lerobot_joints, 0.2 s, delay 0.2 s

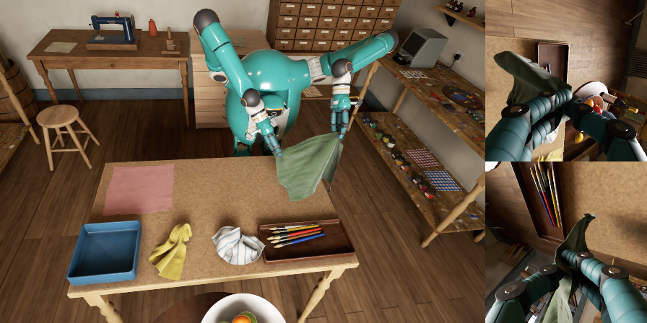R joints 152 47 -146 118 -23 4 27, 473 -41 274, 44 47 -76, -88 5 -47, 0, tips 0 -5 146, 12 2 147, -12 3 147. L joints 140 69 -109 113 -87 63 71, 507 163 380, 60 -1 -80, 80 1 60, 0, tips 0 4 145, 12 -2 146, -12 -3 148. Torso joints 487. Base. Camera 1262 -337 1000, -71 14 -69, 13 99 7
{"right_j1.pos": 152.4, "right_j2.pos": 47.1, "right_j3.pos": -145.6, "right_j4.pos": 118.5, "right_j5.pos": -23.0, "right_j6.pos": 3.8, "right_j7.pos": 27.1, "right_grip.pos": 0, "right_thumb_x.pos": 0.0, "right_thumb_y.pos": -5.4, "right_thumb_z.pos": 146.0, "right_index_x.pos": 11.5, "right_index_y.pos": 2.2, "right_index_z.pos": 147.4, "right_middle_x.pos": -11.5, "right_middle_y.pos": 3.0, "right_middle_z.pos": 146.9, "left_j1.pos": 139.9, "left_j2.pos": 68.8, "left_j3.pos": -109.2, "left_j4.pos": 112.7, "left_j5.pos": -86.7, "left_j6.pos": 63.2, "left_j7.pos": 71.2, "left_grip.pos": 0, "left_thumb_x.pos": 0.0, "left_thumb_y.pos": 3.9, "left_thumb_z.pos": 144.9, "left_index_x.pos": 11.5, "left_index_y.pos": -2.1, "left_index_z.pos": 146.4, "left_middle_x.pos": -11.5, "left_middle_y.pos": -2.8, "left_middle_z.pos": 147.8, "t1.pos": 486.6, "forward.pos": 0.0, "left.pos": 0.0, "turn_left.pos": 0.0}

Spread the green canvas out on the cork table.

{"right_j1.pos": 157.4, "right_j2.pos": 41.1, "right_j3.pos": -147.1, "right_j4.pos": 115.0, "right_j5.pos": -57.6, "right_j6.pos": 9.4, "right_j7.pos": 65.9, "right_grip.pos": 0, "right_thumb_x.pos": 0.0, "right_thumb_y.pos": 16.8, "right_thumb_z.pos": 133.3, "right_index_x.pos": 11.5, "right_index_y.pos": -16.0, "right_index_z.pos": 138.0, "right_middle_x.pos": -11.5, "right_middle_y.pos": -13.3, "right_middle_z.pos": 138.4, "left_j1.pos": 138.4, "left_j2.pos": 69.1, "left_j3.pos": -110.3, "left_j4.pos": 113.1, "left_j5.pos": -91.1, "left_j6.pos": 60.7, "left_j7.pos": 72.8, "left_grip.pos": 0, "left_thumb_x.pos": 0.0, "left_thumb_y.pos": -17.7, "left_thumb_z.pos": 132.1, "left_index_x.pos": 11.5, "left_index_y.pos": 15.1, "left_index_z.pos": 137.1, "left_middle_x.pos": -11.5, "left_middle_y.pos": 16.7, "left_middle_z.pos": 137.3, "t1.pos": 485.0, "forward.pos": 0.0, "left.pos": 0.0, "turn_left.pos": 0.0}
